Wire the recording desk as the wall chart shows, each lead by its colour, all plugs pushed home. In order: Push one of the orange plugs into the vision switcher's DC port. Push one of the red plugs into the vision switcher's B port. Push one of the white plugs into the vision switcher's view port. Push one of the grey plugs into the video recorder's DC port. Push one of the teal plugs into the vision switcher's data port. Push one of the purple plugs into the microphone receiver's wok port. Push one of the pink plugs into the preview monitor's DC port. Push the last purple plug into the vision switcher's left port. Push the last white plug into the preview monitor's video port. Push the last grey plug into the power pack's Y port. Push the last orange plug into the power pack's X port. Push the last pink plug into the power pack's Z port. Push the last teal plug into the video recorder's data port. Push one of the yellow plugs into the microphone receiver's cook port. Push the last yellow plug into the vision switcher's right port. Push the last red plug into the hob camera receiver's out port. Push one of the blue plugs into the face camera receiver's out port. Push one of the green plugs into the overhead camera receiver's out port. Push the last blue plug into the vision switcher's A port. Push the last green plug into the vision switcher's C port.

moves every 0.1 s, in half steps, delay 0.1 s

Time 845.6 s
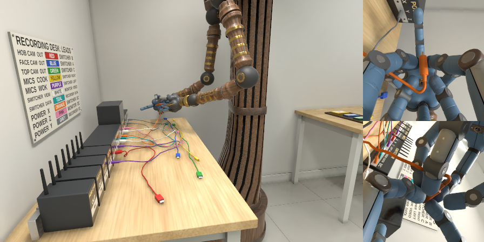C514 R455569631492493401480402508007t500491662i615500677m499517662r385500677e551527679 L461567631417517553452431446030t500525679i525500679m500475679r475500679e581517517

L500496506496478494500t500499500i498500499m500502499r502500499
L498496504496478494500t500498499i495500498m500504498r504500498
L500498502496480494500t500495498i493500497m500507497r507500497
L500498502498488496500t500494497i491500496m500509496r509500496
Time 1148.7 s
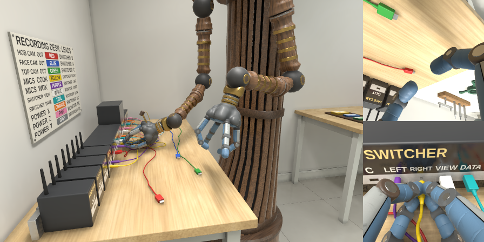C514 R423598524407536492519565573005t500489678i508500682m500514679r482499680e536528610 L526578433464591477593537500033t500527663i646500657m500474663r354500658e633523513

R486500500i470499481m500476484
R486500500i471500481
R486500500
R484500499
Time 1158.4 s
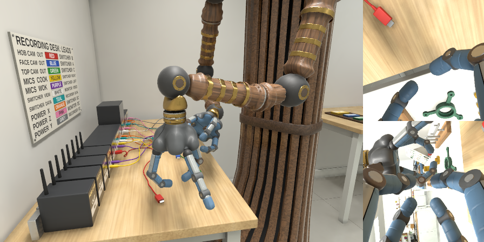C514 R512566427464516408571569484039t500471679i528500679m500529679r471500679e536512587 L494582386500600500585500552031t500525663i646500657m500475663r354500658e590524427

hold
L490510513500498500500
L478522524500496500500
L470534535500494500500
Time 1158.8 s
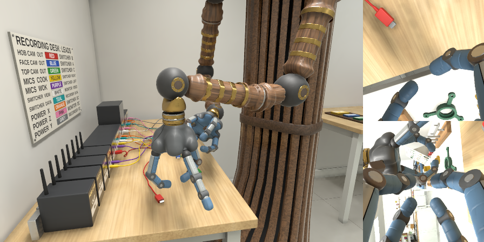C514 R512566427464516408571569484039t500471679i528500679m500529679r471500679e536512586 L493583388500600500585500553031t500525663i646500657m500475663r354500658e589523427

L465540544500494500500
L464542551500494500500
L467540551500494503500
L478532541500496503500
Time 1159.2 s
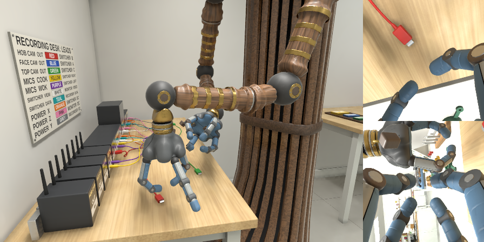C514 R511566427464516408571569484039t500471679i528500679m500529679r471500679e537512586 L484594399501600500582499558031t500525663i646500657m500475663r354500658e583522429

L486520530
L494508513500498503500
hold
L503498500500500500500
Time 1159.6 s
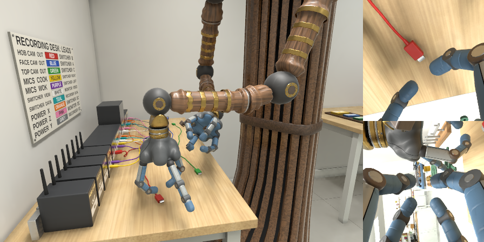C514 R512566427464516408571569484039t500471679i528500679m500529679r471500679e536512587 L482597403500600500581500559031t500525663i646500657m500475663r354500658e582521430

hold
hold
L499512504
L495528509
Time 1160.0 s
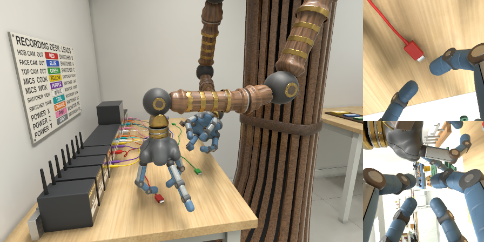C514 R512566427464516408571569484039t500471679i528500679m500529679r471500679e536512586 L482597403500600500581500559031t500525663i646500657m500475663r354500658e582521430

L493540512502502501500
L493544512
L497538508
L500526503
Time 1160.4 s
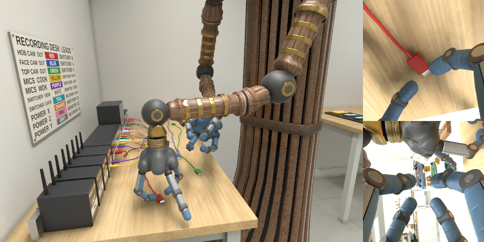C514 R512566427464516408571569484039t500471679i528500679m500529679r471500679e537512586 L480606406500600500582499558031t500525663i646500657m500475663r354500658e580521430

L503518500
L503516500
hold
L503502500
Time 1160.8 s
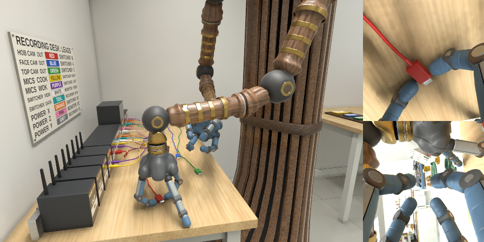C514 R512566427464516408571569484039t500471679i528500679m500529679r471500679e537512586 L479610406500600500582500558030t500525662i646500657m500475663r354500658e579520429

Lt500498500m500502500
Lt500496500m500505500
Lt500496500
Lt500496501m500504501
Lt500496501m500504501
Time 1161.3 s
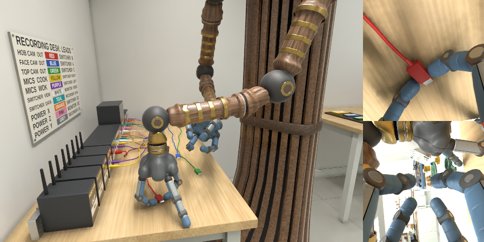C514 R512566427464516408571569484039t500471679i528500679m500529679r471500679e536512586 L479610406500600500582500558023t500521662i646500657m500479662r354500658e579520429

Lt500496501m500504501
Lt500500499m500501499
Lt500499498i497500503m500504497r502500501
Lt500497497i493500506m500506495r506500505
